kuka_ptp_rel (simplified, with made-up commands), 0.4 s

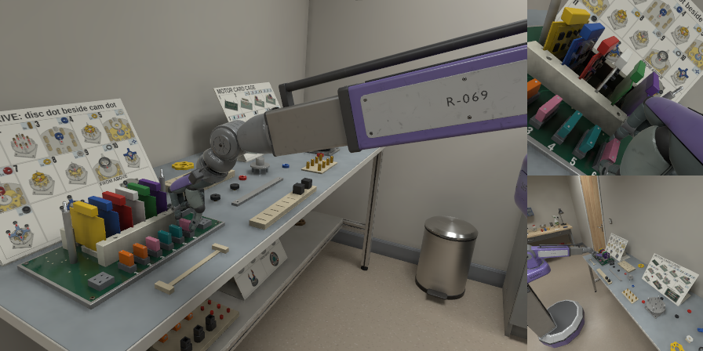R joints 11 74 113 -3 -35 5, 725 -117 40, 3 -1 -100, 97 -23 3, 5, tips 16 29 121, 16 66 123, 7 32 70, -8 29 64, -17 31 57. Torso joints 705. Base. Camera 336 520 394, 30 -90 -32, -95 -32 2

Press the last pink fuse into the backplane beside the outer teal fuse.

PTP_REL {A1 0.06, A2 -0.47, A3 1.7, A4 0.03, A5 0.47, A6 -0.06}
GRIP(0.0)
SET_thumb({thumb_x -1.5, thumb_y -5.2, thumb_z 3.9})
SET_index({index_x -0.8, index_y 6.5, index_z 3.6})
